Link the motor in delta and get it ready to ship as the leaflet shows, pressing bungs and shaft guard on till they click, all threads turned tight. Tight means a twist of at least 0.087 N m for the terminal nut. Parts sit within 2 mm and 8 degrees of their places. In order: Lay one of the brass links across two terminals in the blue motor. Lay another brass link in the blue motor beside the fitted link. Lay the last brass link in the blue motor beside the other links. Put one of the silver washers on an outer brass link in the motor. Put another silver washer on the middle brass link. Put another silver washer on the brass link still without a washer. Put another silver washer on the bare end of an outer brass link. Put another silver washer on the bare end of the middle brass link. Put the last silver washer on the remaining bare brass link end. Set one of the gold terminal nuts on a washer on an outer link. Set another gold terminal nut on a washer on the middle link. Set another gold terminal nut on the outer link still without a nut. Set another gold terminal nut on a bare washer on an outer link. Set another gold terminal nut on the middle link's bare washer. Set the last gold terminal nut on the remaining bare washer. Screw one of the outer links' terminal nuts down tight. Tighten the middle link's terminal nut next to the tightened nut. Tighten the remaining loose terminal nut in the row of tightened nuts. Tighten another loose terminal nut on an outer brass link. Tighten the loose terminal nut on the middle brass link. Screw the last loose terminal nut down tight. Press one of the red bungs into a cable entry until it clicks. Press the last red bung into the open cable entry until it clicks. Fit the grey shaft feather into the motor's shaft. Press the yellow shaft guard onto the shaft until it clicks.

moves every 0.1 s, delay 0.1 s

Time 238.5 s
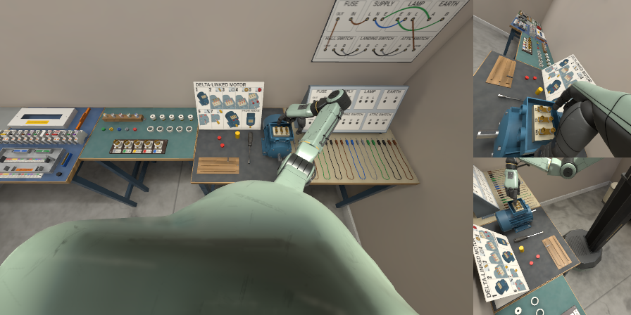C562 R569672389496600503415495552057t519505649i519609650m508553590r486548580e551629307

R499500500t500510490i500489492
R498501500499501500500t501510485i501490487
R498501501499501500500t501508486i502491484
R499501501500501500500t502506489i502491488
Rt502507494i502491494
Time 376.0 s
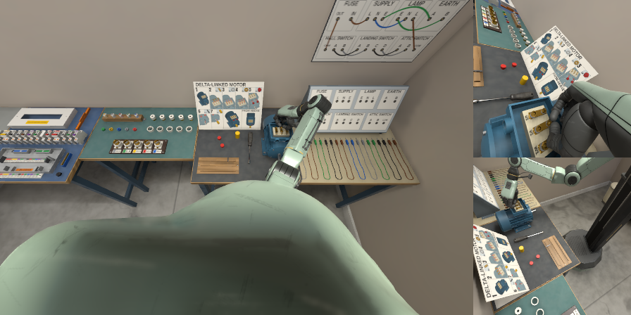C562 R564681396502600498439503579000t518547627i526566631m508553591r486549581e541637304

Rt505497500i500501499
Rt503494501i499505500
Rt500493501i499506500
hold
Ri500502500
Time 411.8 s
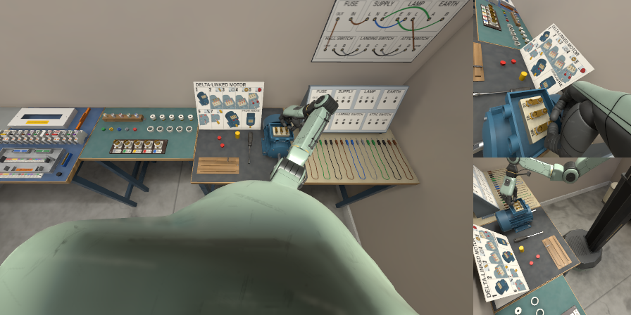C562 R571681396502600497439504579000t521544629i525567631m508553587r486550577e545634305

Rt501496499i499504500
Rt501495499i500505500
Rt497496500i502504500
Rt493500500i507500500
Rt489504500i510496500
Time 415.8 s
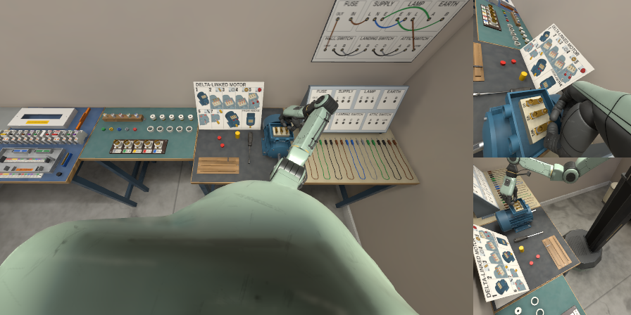C562 R571681396502600497439504579000t522544629i525567631m508553587r486550577e545634305

Rt500495500
Rt496496500i503503500
Rt491501500i507499500
Rt489505500i510496501
Rt491506500i508495501
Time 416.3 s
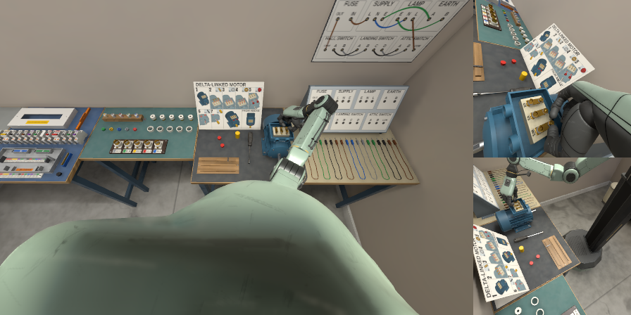C562 R570682396502600497439504579003t517540628i530571630m508553587r486550577e545634305

Rt497506500i503495500
Rt502506499i498494499
Rt505506499i496494499
Rt505504499
Ri497497499
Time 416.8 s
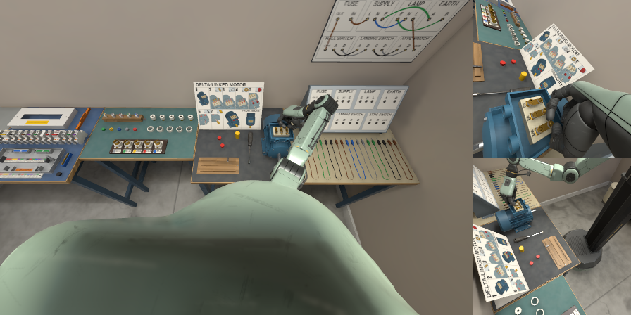C562 R570681396502600497439504579000t513548628i533563631m508553587r486550577e545634305

Rt506502499
Rt507502499i497498498
Rt507502498i496498497
Rt508503497i496498497
Rt507503497i496497497
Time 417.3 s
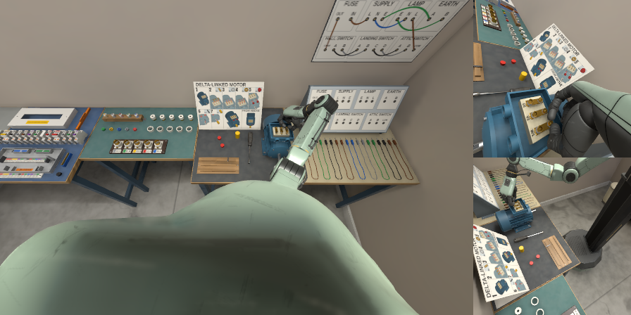C562 R570681396502600497439504579000t517545629i529566631m508553587r486550577e545634305

Rt507504498i497496498
Ri498496498
Rt503499500i499500500
Rt501497500i499503500
Rt501495500i499505500
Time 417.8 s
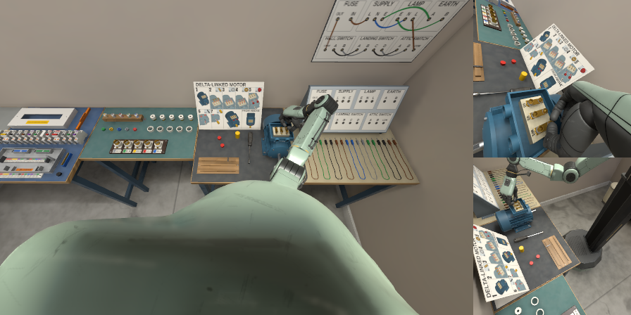C562 R570681396502600497439504579000t523543629i525567631m508553587r486550577e545634305

Rt498496500i502504500
Rt494499500i506501500
Rt490503500i510497500
Rt489506500i508495500
Rt494506499i504495499
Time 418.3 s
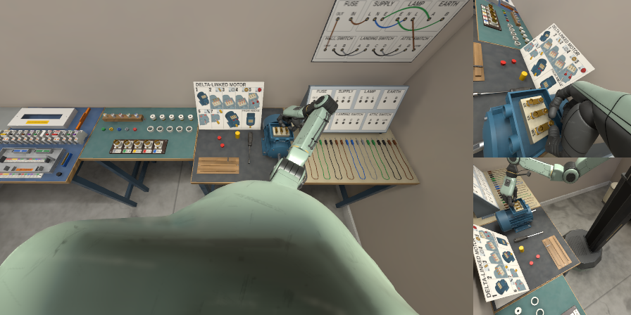C562 R570682396502600497439504579001t515541629i533570631m508553587r486550577e545634305

Rt500506499i500495499
Rt505506499i497494499
Rt506506499i496494499
Rt505503499i497497499
hold
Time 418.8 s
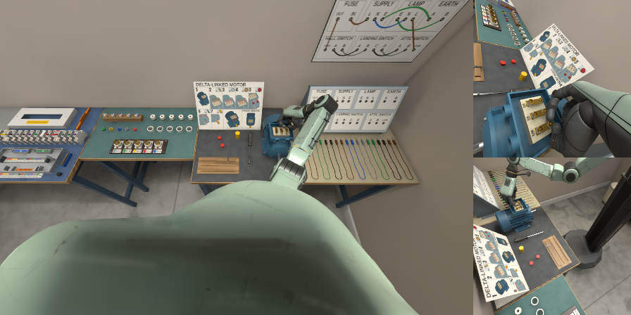C562 R570681396502600497439504579000t513548628i533563631m508553587r486550577e545634305

Rt506502498i497497498
Rt507502498i496497498
Rt508502498i496498498
Rt507503498i496497498
Rt506504498i496497498
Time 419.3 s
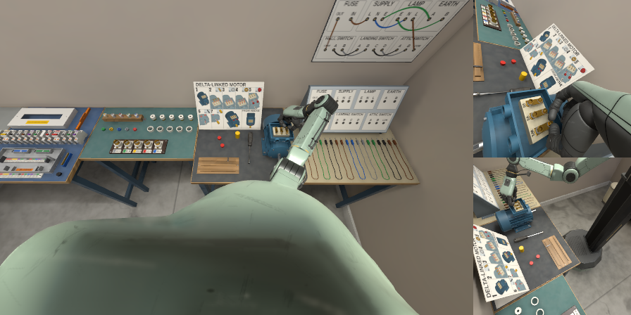C562 R570681396502600497439504579000t518544629i529566631m508553587r486550577e545634305

Rt505504498
Rt505504498
Rt502498499i499502499
Rt502495499i500505499
Rt500495499
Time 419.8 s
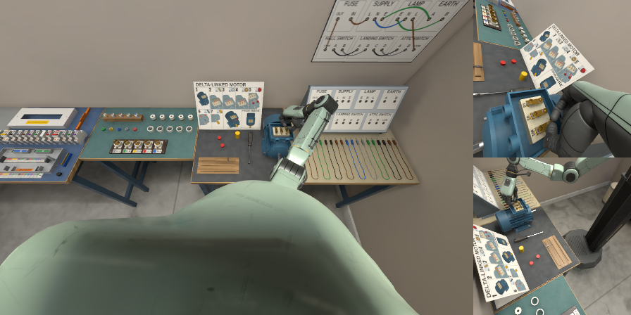C562 R570681396502600497439504579000t523543628i525567630m508553587r486550577e545634305

Rt495497500i504503501
Rt490502500i508499500
Rt489505500i510495500
R500500500t492506500
Rt498506500i502495500
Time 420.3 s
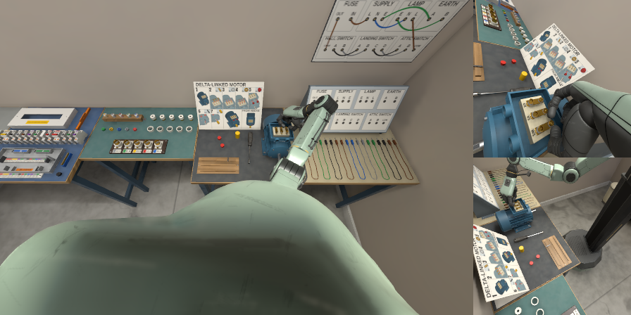C562 R570681396503600497439504579000t512542628i534568630m508553587r486550577e545634305

Rt503506500i498495500
Rt506507499i496494499
Rt505504499
Rt505502499i497497499
Ri497497498
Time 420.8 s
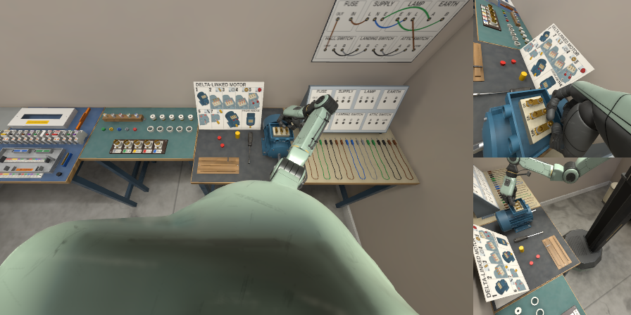C562 R571681396502600497439504579000t513548628i533564631m508553587r486550577e545634305

Rt506502498i496497498
Rt507502498i496498498
Rt508503498i496497498
Rt507503497i496497497
Rt506504498i497497498
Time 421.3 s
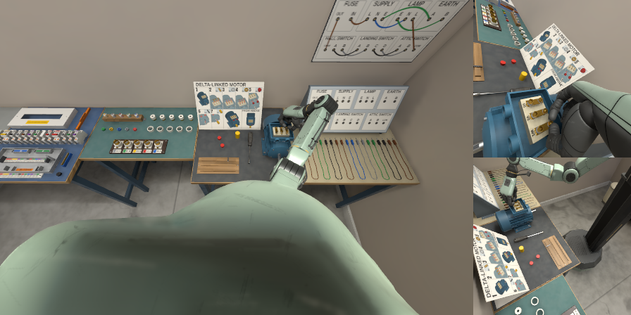C562 R570681396502600497439504579000t518544629i527566631m508553587r486550577e545634305

Rt506504498
Rt502499500i499501500
Rt501496500i499504500
Rt500495499i500505500
Rt497496500i502504500
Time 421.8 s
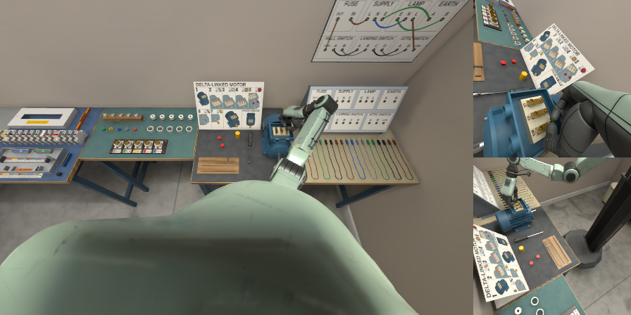C562 R570682396502600497439504579000t523542629i524569631m508553587r486550577e545634305

Rt493500500i507500500
Rt490504500i510496500
Rt490506500i508495500
Rt495506500i503495500
Rt501506499i499495499
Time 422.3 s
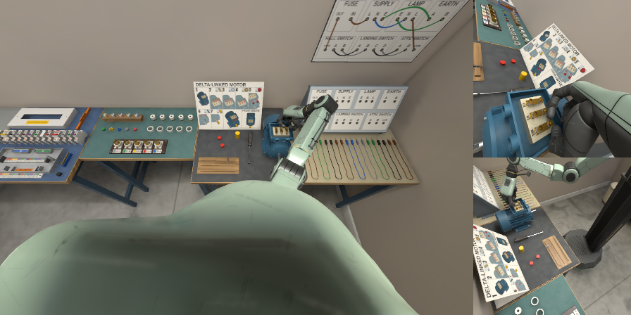C562 R571681396502600497439504579000t511544628i534567630m508553587r486550577e545634305

Rt505507499i496494499
Rt506505499
hold
Rt506502499
Ri497497498
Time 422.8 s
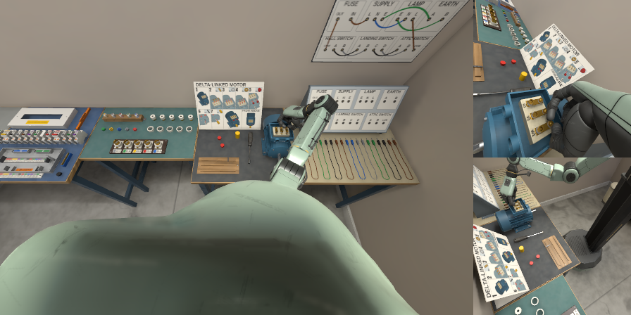C562 R570681396502600497439504579000t513548629i532564631m508553587r486550577e545634305

Rt507502498i496497497
Rt508502497i496497497
Rt507503497i496497497
Rt507504498i497497498
hold
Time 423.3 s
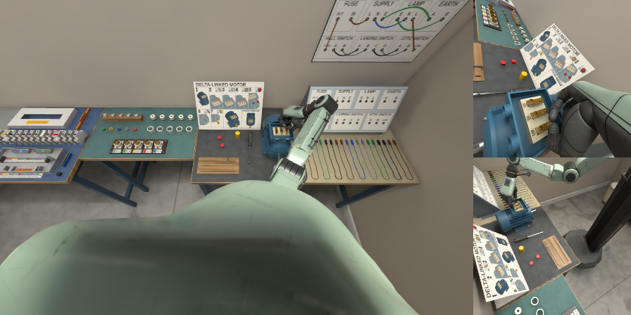C562 R570681396502600497439504579000t519544628i527567631m508553587r486550577e545634305

Rt503500500i498500500
Rt502497500i499503500
Rt501495500i499505500
Rt499496500i501504500
Rt494498500i505502500
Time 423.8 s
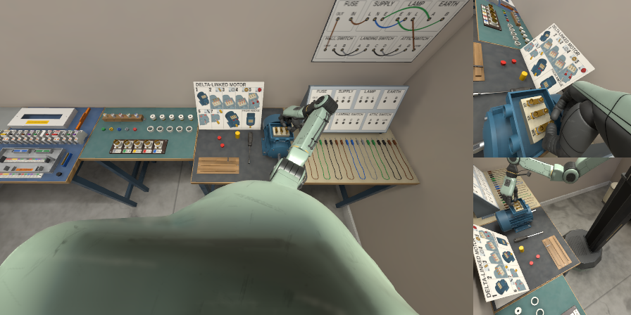C562 R570682396502600497439504579002t523540629i524571631m508553587r486550577e545634305

Rt490503500i509498500
Rt489505500i509495500
Rt493506499i505494499
Rt499506499i501494499
Rt504506499i497494499
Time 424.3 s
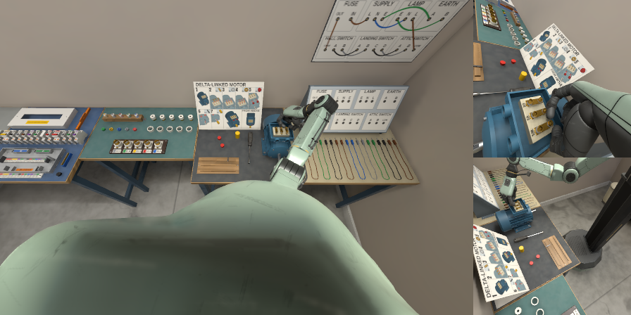C562 R571681396502600497439504579000t511545628i534566630m508553587r486550577e545634305

Rt506506499i496494499
Rt505503499i497497499
hold
Rt506502498i497497498
Rt507502498i496498498
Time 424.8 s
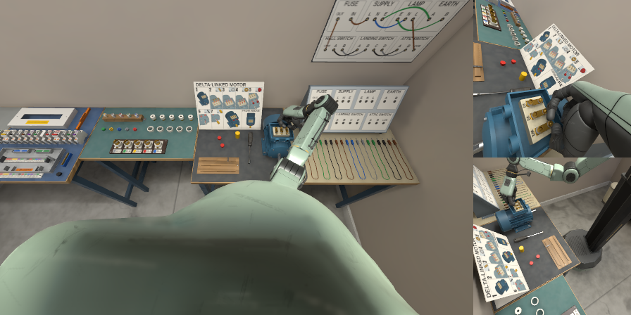C562 R570681396502600497439504579000t513547628i532564631m508553587r486550577e545634305

Rt508502498i496498498
Rt508503498i496497498
Rt506504498i496497498
Rt505504498
Rt505504498
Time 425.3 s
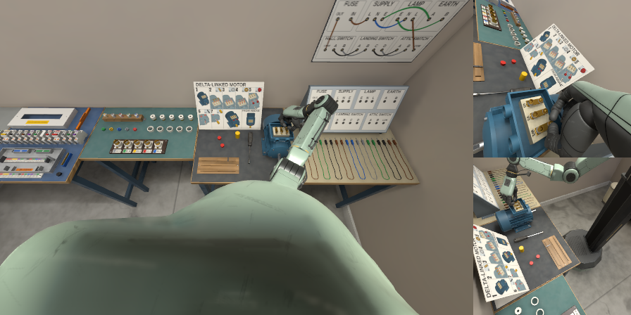C562 R570681396502600497439504579000t520544629i526567631m508553587r486550577e545634305

Rt502499499i499502500
Rt501496499i499505500
Rt500495499i500505500
Rt496496500i503503500
Rt492501500i508499500
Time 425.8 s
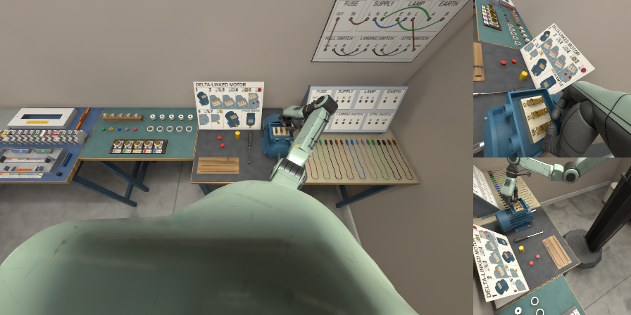C562 R570682396502600497439504579003t523540628i524571631m508553587r486550577e545634305

Rt489505500i510496500
R500500500t491506500i508495500
Rt497506500i503495500
Rt502506499i498494499
Rt506506499i496494499
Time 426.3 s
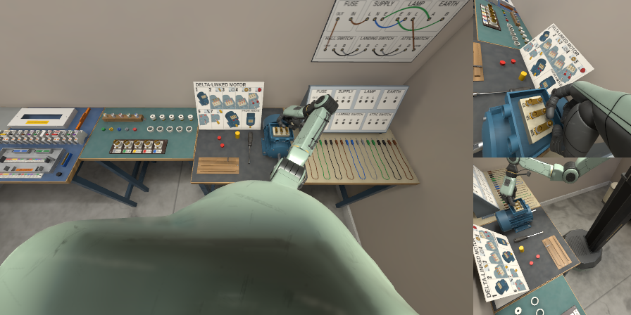C562 R571681396502600497439503579000t511546628i535565630m508553587r486550577e545634305

hold
Rt505503500i497497499
Rt506502499i497497498
Ri496497498
Rt507502498i496497497
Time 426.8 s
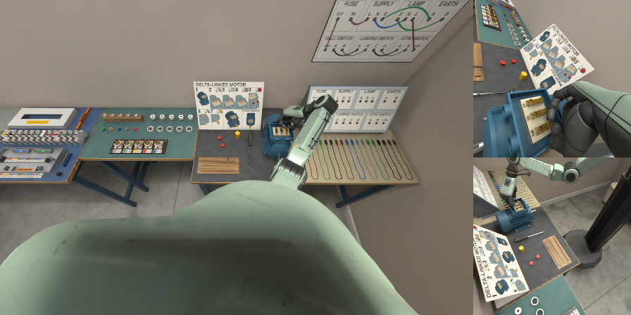C562 R571681396502600497439504579000t514547629i532565631m508553587r486550577e545634305

Rt507503497i496497497
Rt507503497i496497497
Rt507504498
Rt506504498
Rt503499500i499501500
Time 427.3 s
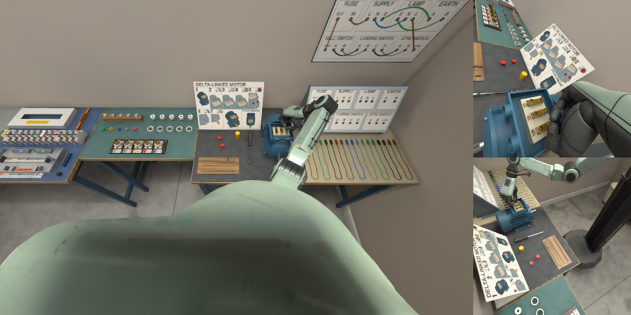C562 R570681396502600497439504579000t521544629i525567631m508553587r486550577e545634305

Rt501497499i499503500
Rt500495499i499505500
Rt498496500i502504500
Rt493499500i506501500
Rt490503500i510497500
